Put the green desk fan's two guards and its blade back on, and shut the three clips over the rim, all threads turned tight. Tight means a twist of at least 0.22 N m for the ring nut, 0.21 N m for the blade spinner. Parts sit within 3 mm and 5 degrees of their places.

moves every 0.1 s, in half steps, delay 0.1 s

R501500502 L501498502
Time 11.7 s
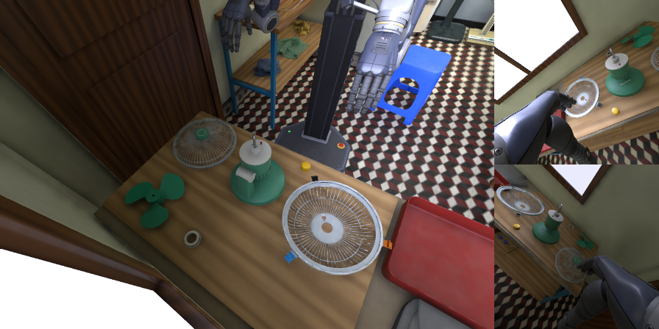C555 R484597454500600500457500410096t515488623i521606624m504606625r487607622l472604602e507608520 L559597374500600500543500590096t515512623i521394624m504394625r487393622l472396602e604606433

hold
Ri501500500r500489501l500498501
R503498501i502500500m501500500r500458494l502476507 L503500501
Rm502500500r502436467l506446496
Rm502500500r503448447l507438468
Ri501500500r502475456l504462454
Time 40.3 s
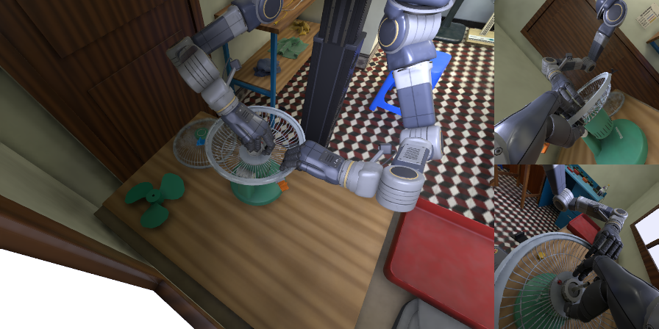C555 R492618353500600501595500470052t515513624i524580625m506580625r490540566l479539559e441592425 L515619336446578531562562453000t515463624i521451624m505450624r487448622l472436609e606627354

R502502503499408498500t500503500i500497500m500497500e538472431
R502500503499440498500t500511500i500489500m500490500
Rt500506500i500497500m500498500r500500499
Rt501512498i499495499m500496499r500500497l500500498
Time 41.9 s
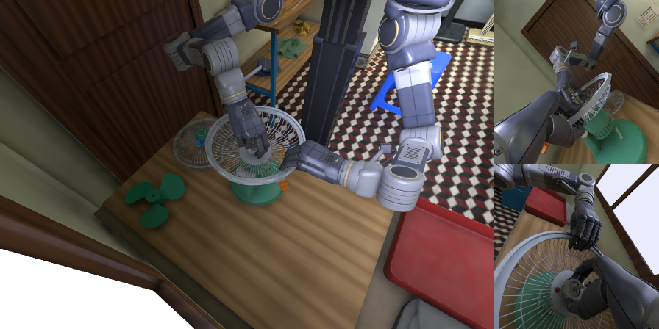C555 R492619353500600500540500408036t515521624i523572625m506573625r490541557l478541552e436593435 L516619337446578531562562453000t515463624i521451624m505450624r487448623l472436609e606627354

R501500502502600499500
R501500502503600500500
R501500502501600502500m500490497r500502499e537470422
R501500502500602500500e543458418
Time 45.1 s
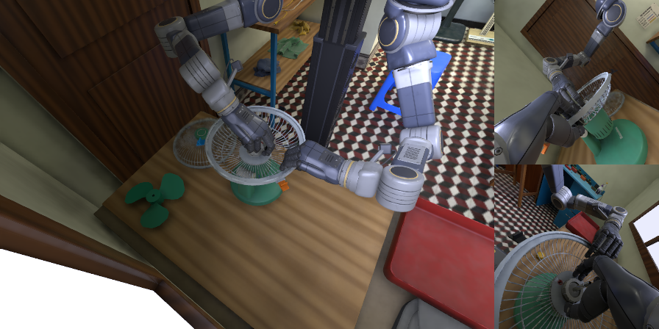C555 R492619353500600500595500467051t514513624i524580625m506580625r490540566l479539560e436580428 L516619336446578531562562453000t515463624i521451624m505450624r488448623l473437609e606627354

R501498502500404500500e547486422
R502500503500438500500
R501498502498476501500
hold
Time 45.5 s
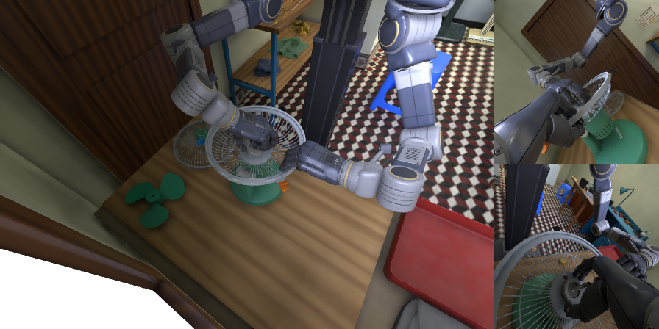C555 R492619353500600500599500514051t514513624i524580625m506580625r490540566l479539560e443579417 L516619336446578532562562453000t515463624i521451624m505450624r488448623l473437609e606627354

Rt501504500i500497500m500497500
R500500503t501511500i500490500m500490500
Rt501506500i500498500m500498500l500500499
Rt500501500i500499500m500499500
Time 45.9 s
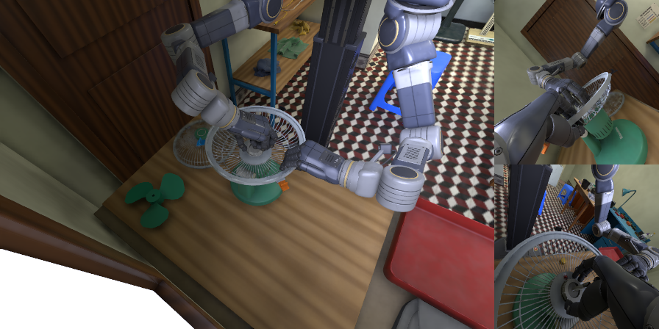C555 R492619353500600500599500514040t515519625i524573625m506574625r490540566l479539560e443578417 L516619336446578531562562453000t515463624i521451624m505450624r488448623l473437609e606627354

Rt500501500i500500501m500499500
Rt500510498i499494499m500494499r500500499
Rt501518497i499490499m500490498r500500497l500500498
Rt502522495i499490498m499490497l501500497
R501498502500506500500r500500497
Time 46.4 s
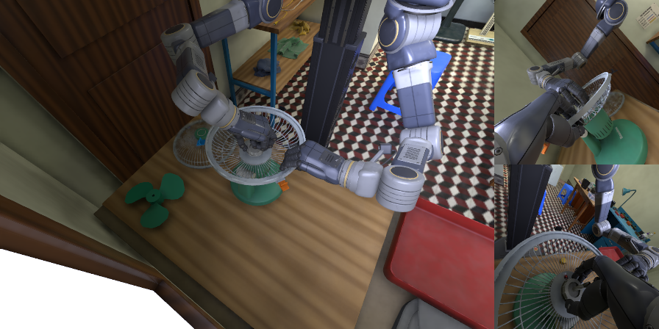C555 R492619353500600500599500514037t515520624i523572625m507572625r490540564l479539558e443578417 L516619336446578531562562453000t515463624i521451624m505450624r488448623l473437609e606627354

R501500502500538500500t502522495i499490498m499489497r500500497l501501497e478500531 Lt503469485r500502499l499502500
R500500503500576500500r500500497
R501498504500596500500r500500497l500500498e457496575
R500500503500600500500r500500497l500500498
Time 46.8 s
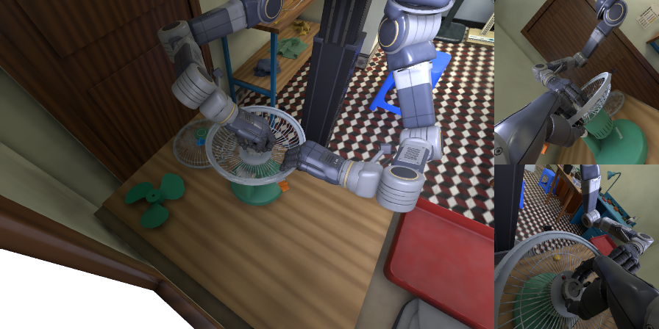C555 R492619353500600500597500476036t515521624i524572625m505572625r490540561l479540555e436578428 L516619336446578532562562453000t516463624i521451624m505450624r488448623l472436609e606627354

R501500502499594498500e472462559
R501498502499586498500
R501498502500582500500r500501498l500501498
R501500502500578500500 Ll500503499
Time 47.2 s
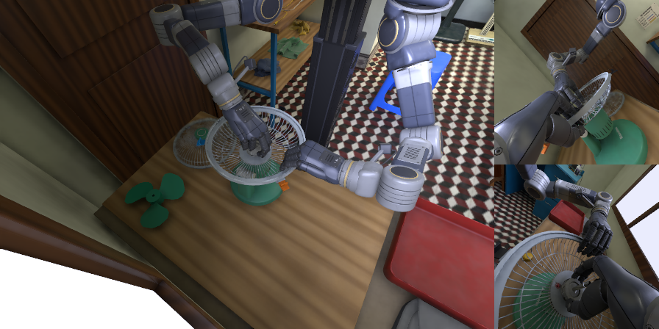C555 R492619353500600500559500419036t515521624i524572625m505572625r490540558l479540553e432567437 L515619337446578531562562453000t516463624i521452624m505450624r488448622l472437609e606627354

R502500503500576500500e505456494
R502500503502576499500r499501499l500501499
R502500503502580499500
R502500503500584500500
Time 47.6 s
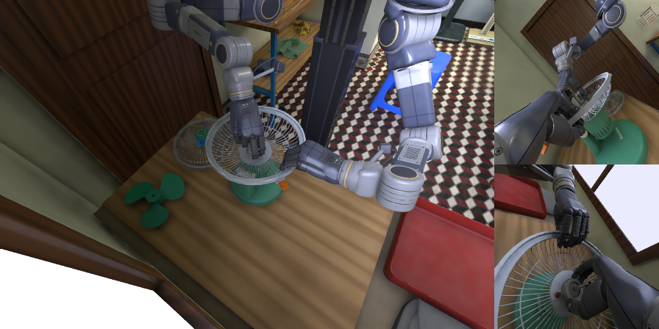C555 R492619353500600500513500401036t514521624i524572625m505572625r490541557l478541551e433560435 L515619337446578532562562453000t516463624i521451624m505450624r488448622l473437609e606627354

R502500503500592500500m501489497r500502499e541474429
R501500502500598500500
R501500502501602502500e563494410
R502500503503602500500e566504415
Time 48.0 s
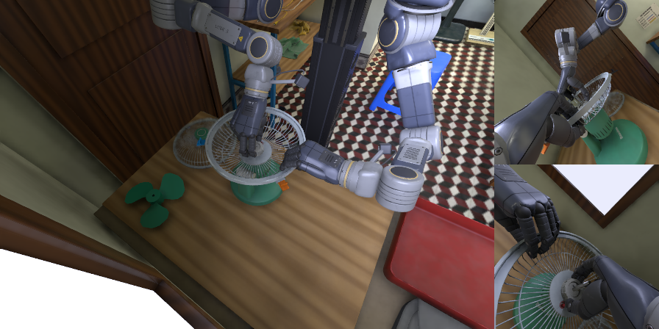C555 R492619353500600499448500415036t514521624i524572625m506572625r490543556l478541551e442555421 L515619337446578532562562453000t516463624i521451624m505450624r488448622l473437609e606627354

R502500503503602500500e569504425
R502500503503586500500t502513497i499494499m500493498e563488445
R502498503501548502500t500502500i500499500m500499500
R502498503500500500500t500499500i500501500m500501500
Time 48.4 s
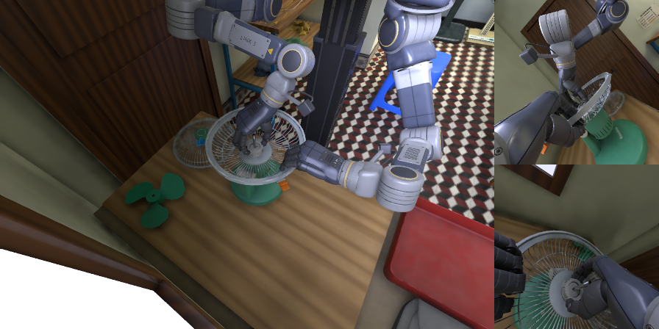C555 R492619353500600500404500474037t514521624i524572625m506573625r490543556l478541551e457554405 L516619337446578532562562452000t516463624i521451624m505450624r488448622l473437609e606627354

R501500504502450499500t501498500i500503500m500502500e470488530 Lt501469485l500502500
R501500504502414499500t501497500i500504500m500503500
R501500504502402499500t500494500i500506500m500506500r500499501l500499501e437488573
R500498503500400500500t500494500r500499502l501497503
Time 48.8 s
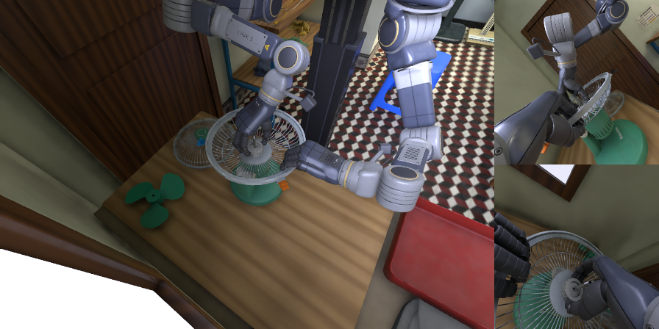C555 R492619353500600500424500436043t515518624i524576626m506576626r490543556l478541551e448551416 L516619337446578532562562453000t516463624i521451624m505450624r488448622l473437609e606627354

R500498503500400500500t500496500m500503500r500498506l501498505e437512585
R500498503499404498500t501499500i499501500r500499504
R501498502499412498500l500500503e460510570
R501498502499420498500r500498503l500501503
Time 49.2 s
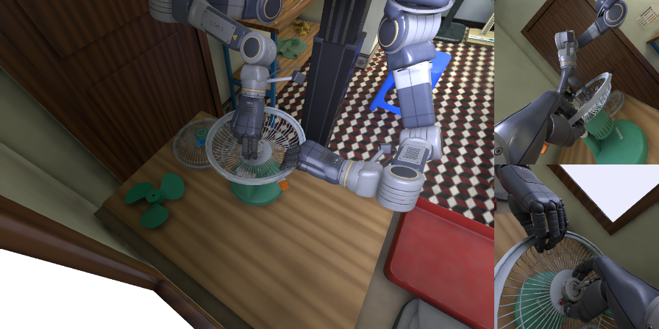C555 R492619353500600500487500401052t515513624i524579625m506580626r490541561l479539555e436553432 L515619337446578531562562453000t516463624i521451624m505450624r488448622l473437609e606627354

R500498500499426498500r500498503l500500504
R500500500499428498500r500499503l500500503e481546524
R498500501500428500500r500500502
R500498500498424501500e494598489
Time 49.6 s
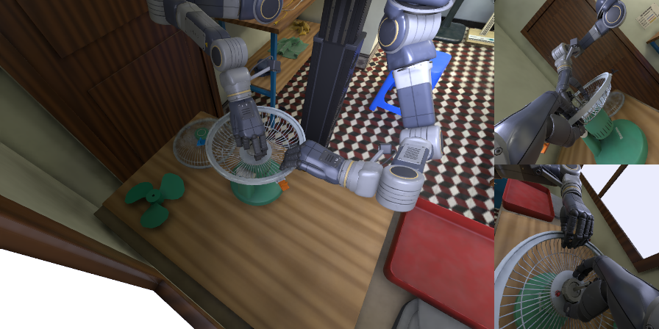C555 R492619353500600500536500407052t515513625i523579625m506580626r490539564l478539559e433559438 L516619337446578531562562453000t516463624i521451624m505450624r488448622l473437609e606627354

R501498502498418501500r500501501e505618474 Lt500470485i498517490
R501502504500412500500r500501501
R500502503501406502500r500501501
R501500502498400501500e539512426
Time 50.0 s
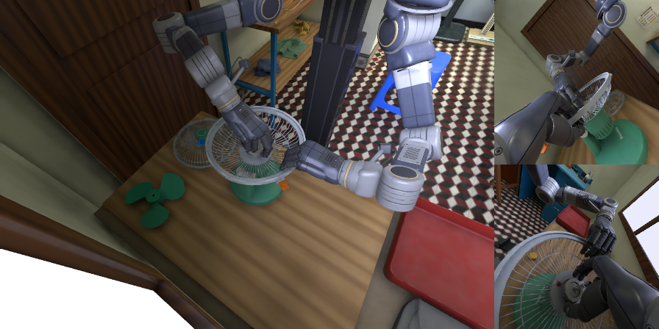C555 R492619353500600500588500452052t515513625i523579625m506580626r490540565l478539559e436580429 L515619337446578531562562453000t516463624i521451623m505450624r488448622l473437609e606627354

R503498500498398501500
R501498502500422500500
R502498503500464500500
hold
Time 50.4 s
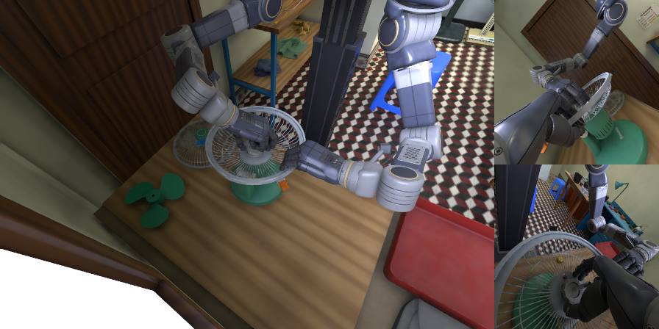C555 R492619353501600500599499510052t515513625i523579625m506580626r490540566l478539559e443580418 L515619336446578532562563453000t516463624i521451623m505450624r488448623l473436609e606627354

hold
Rt500509500i500495500m500494500
Rt500511500
Rt500505500i500495500m500494500
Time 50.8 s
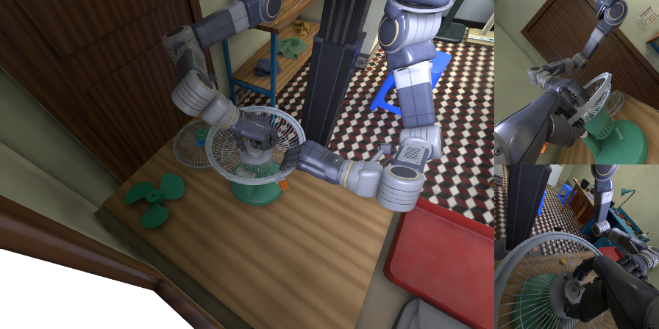C555 R492619353501600500599499514045t515517625i523577626m506577626r490540566l478539559e443580417 L516619337446578532562562453000t516463624i521451623m505450624r488448623l473436609e606627354

Rt500498500i500495500m500494500
Ri500495500
Rt500509499i500497500m500497499r500500499
Rt501515498i500496499m500496498r500500497l501500497
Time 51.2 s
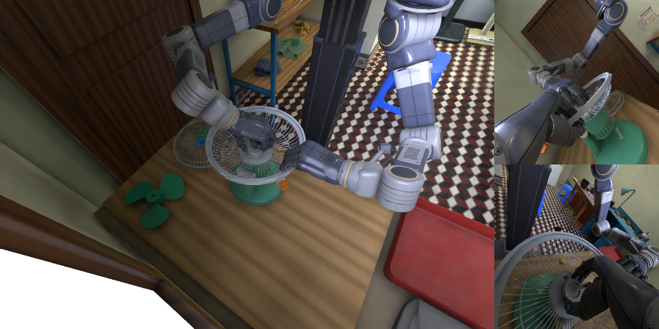C555 R492619353500600500599500514041t515517625i523572626m506572626r490540566l478539559e443580417 L515619337446578532562562453000t516463624i521451623m505450624r488448623l473436609e606627354

R498500501t501513498i500497499
R500500503500522500500t501513498i499495499m500495498r500500497e488500517 Lt499470485i498516492
R501500502500562500500t501514497i499493498m500493497r500500497l501501498
R501500502500590500500t501515497l501501498e457502570
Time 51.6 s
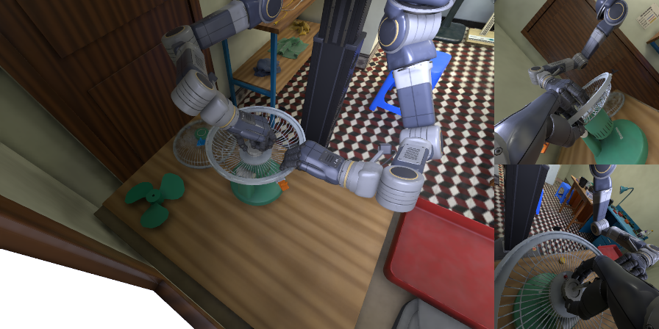C555 R492619353500600500600500500038t515520625i524572625m507572625r490540562l479539556e440581422 L515619336446578532562563453000t516463624i521451624m505450624r488448623l473436609e606627354

R500500503500598500500t501517497i499491499m499491498r500500497l500501498
R500498503500596500500r500500497l500500498e467474565
R501498502500590500500t502519496i499490498m499490498l500500498
R501500502500584500500t503521495i499489497m500489497r500501497l500501498
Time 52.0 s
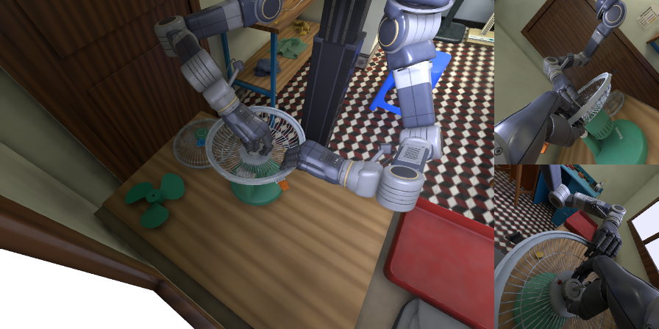C555 R492619353500600500581500441037t514520625i524572626m506572625r490540559l479540554e434578433 L516619337446578532562562453000t516463624i521451624m505450624r488448623l473436609e606627354

R501500502500580500500l500501498
R501500504500578500500e500462500
R501500504500580500500r499501499l500501499
R502500503500582500500
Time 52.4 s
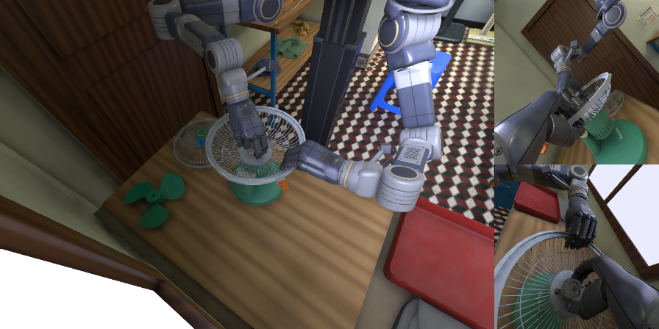C555 R492619353500600500525500403036t515521624i524572625m506572625r491541557l479541551e433566436 L515619337446578532562562453000t516463624i521451624m505450624r488448623l473436609e606627354

R502500503500586500500e526470445
R502500503502592499500t503521495r500502499
R502500503502598499500e552480416
R502500503501602502500
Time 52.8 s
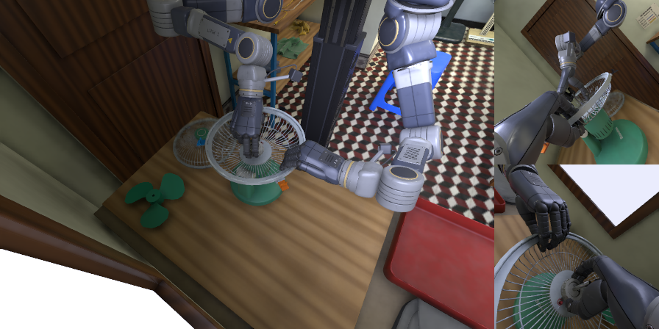C555 R492619353501600500460500409036t515521624i524572625m506572625r490543556l478542551e440561422 L515619337446578532562562453000t516463624i521451624m505450624r488448623l473436609e606627354

R502500503501602502500
R502500503503600500500e569488425
R502500503503592500500t502515497i499492499m500492498e571456441
R502500503501556502500t500504500i500498500m500498500e550456467
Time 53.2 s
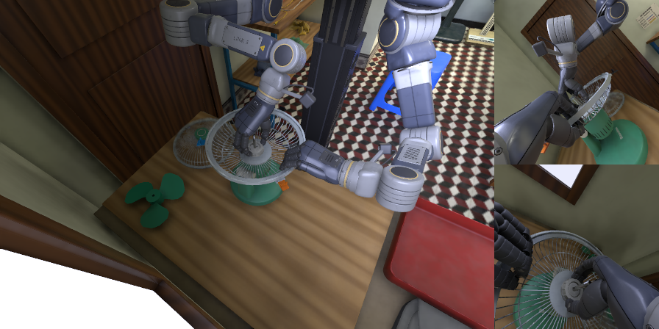C555 R492619353501600499412500453036t515521624i524572625m506572625r490543556l478542551e451560409 L515619337446578532562562453000t516463624i521451624m505450624r488448623l473436609e606627354

R502498503500520500500t500499500i500501500m500501500e524472489
R501500504502506499500t500498500i500502500m500502500
Rt501497500i500503500m500503500
Rt501496500i500504500m500504500
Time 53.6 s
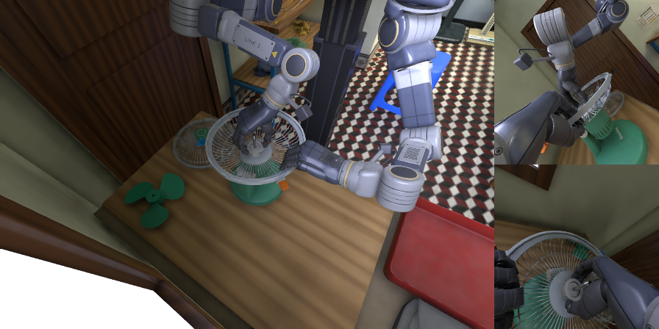C555 R492619353500600500403500477041t514518625i524574626m506574626r490543556l478542551e458553405 L516619337446578532562562453000t516463624i521451624m505450624r488448623l473436609e606627354

Rt501495500i500506500m500506500r500499502l500500503
Ri500504500r500498506l501498505
Rt500498500r500498504l501497505
R500498503500490500500r500498506l501498504
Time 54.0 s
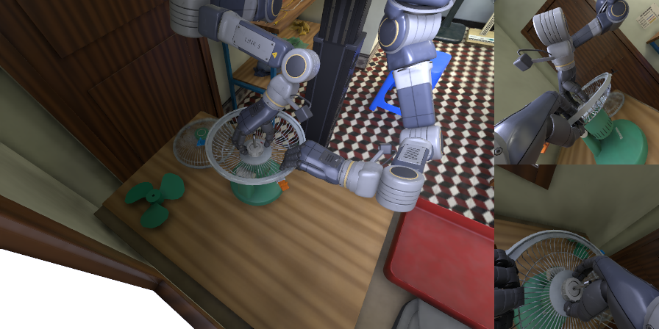C555 R492619353500600500403500477051t515514625i524579626m506580626r490542558l478541553e458553405 L516619337446578532562562453000t516463624i521451624m505450624r488448623l473436609e606627354

R500498503500452500500r500499505l500500503
R501498502500418500500l500500502e445486554 Lt499470485
R500498503500404500500m500499500l500500502 Lm500502498
R500498503500400500500r500500501e435496579
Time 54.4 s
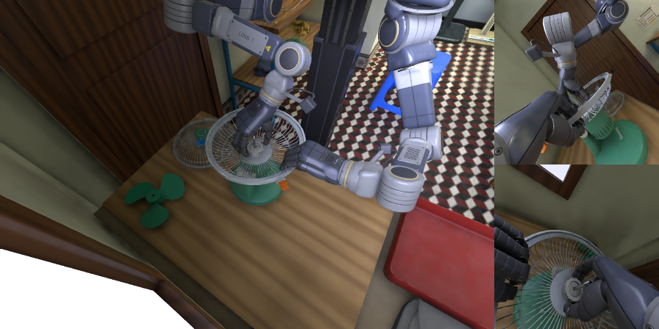C555 R492619353500600501421500439052t515513625i524579626m506580626r490540565l479540558e448551414 L516619337446578532562562453000t516463624i521451624m505450624r488448623l473436609e606627354

R500500503499400498500r500500501
R500498503499402498500e444514585
R500498503499410498500e460508573 Lm500501500
R501498502499420498500e471508557
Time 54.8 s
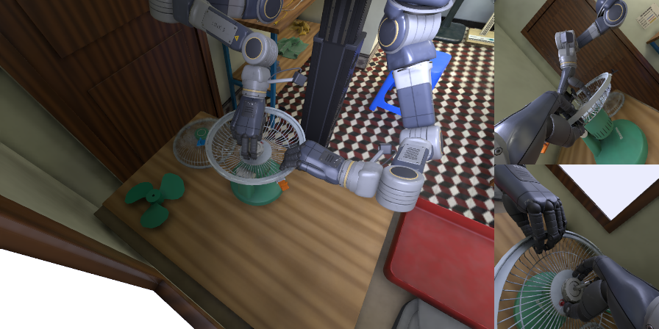C555 R492620353500600501484501401052t515513625i524579626m506580626r490540566l479539559e437552432 L515619337446578532562562453000t516463624i521451624m505450624r488448623l473436609e606627354

R500498500499424498500
R500498500499426498500
R498498501499428498500
R501498502498426501500e491594494
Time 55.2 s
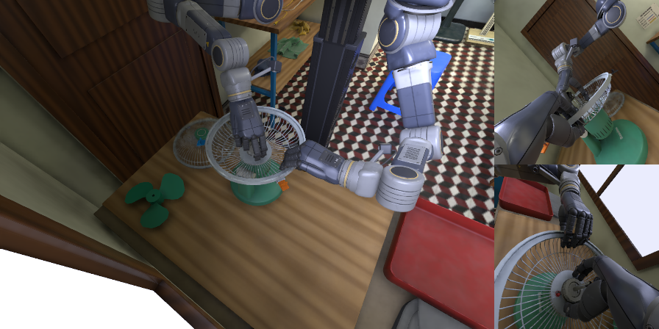C555 R492619353500600500540500408051t515513625i524579626m506580626r490540566l479539559e432562438 L516619337446578532562562453000t516463624i521451624m505449624r488448623l473436609e606627354

R501500502498420501500e504612475
R500502503500414500500
R500500503500406500500
R501498502498400501500
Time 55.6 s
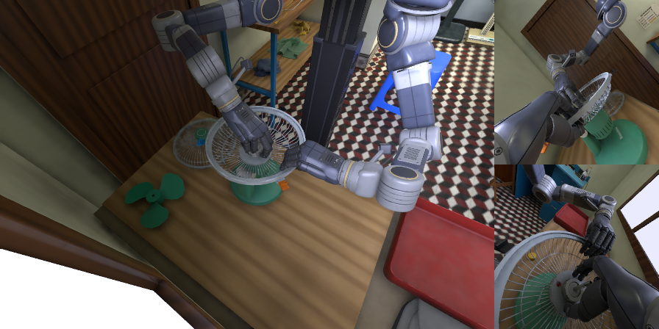C555 R492619353501600500586500449051t515513625i524579626m506580626r490540566l479539559e435580430 L515619337446578532562562453000t516463624i521451624m505449624r488448623l473436609e606627354

R504500502498400501500e547502417
R502500503498416501500
R501498502498454501500
hold
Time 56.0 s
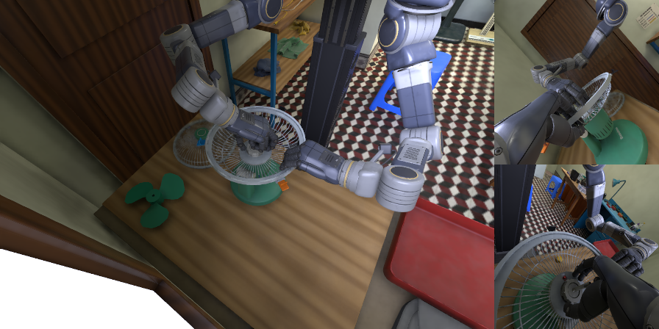C555 R492619353501600500599499512051t515513625i524579626m506580626r490540566l479539559e443580417 L516619336446578532562562453000t516463624i521451624m505449624r487448623l473436609e606627354

hold
R500500503t500507500i499495500m500494500
R500500503t500511500
Rt500505500i500494500m500494500
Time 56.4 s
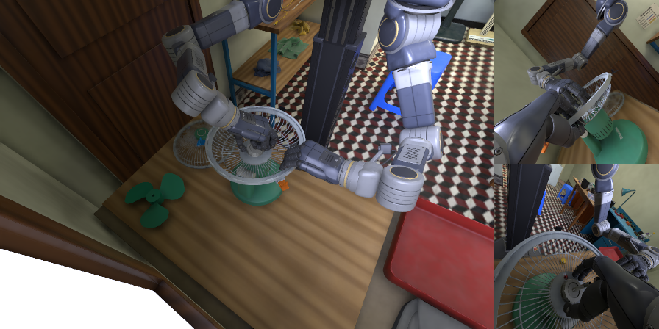C555 R492619353500600500599500514046t515516625i524577626m506577626r490540566l479539559e443580417 L516619337446578532562562453000t516463624i521451624m505449624r488448623l473436609e606627354

Rt500499500i500494500m500494500
Rt500502499i500499500m500498499
Rt501512498i499497499m500495498r500500499l500500499
Rt501519496i499495498m500494497r500500497l501500497
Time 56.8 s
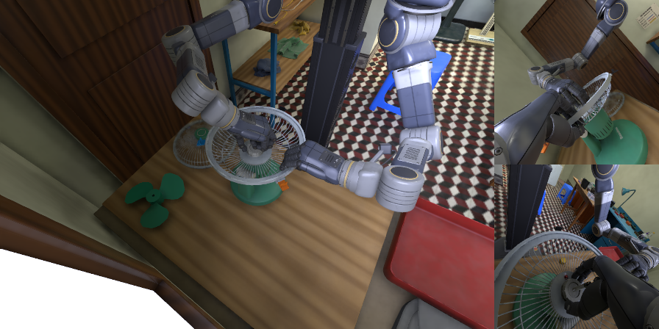C555 R492619353500600500599500514039t515518624i523573625m506572625r490540566l479539559e443580417 L516619337446578532562562453000t516463624i521451624m505449624r488448623l473436609e606627354

Rt501515497i500495499m500495498
R501498502500516500500t501515497i500494499m500493498r500500497
R502498503500554500500r500500497l500500498e471502542
R502498503500586500500t501515497l500500498
